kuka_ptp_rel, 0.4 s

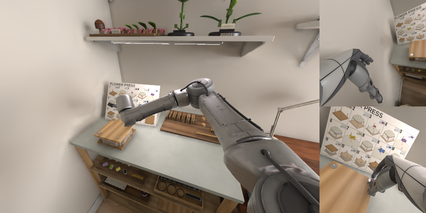R joints 87 46 -92 102 53 -82 131, 746 -139 98, 16 15 -98, 70 -71 0, 3, tips 17 37 123, 19 65 124, 7 48 71, -11 45 63. L joints 101 84 -70 96 -89 80 -143, 604 302 379, 0 0 -100, -100 0 0, 104, tips 9 10 133, 25 -112 135, 6 -113 135, -11 -113 131. Torso joints 682. Base. Head -27 30. Camera 137 -39 555, 77 -39 -51, -45 -89 0

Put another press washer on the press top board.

R: PTP_REL {A1 -1.09, A2 -0.52, A3 -0.31, A4 -0.61, A5 -1.14, A6 0.53, A7 0.35}
R: GRIP(0.0)
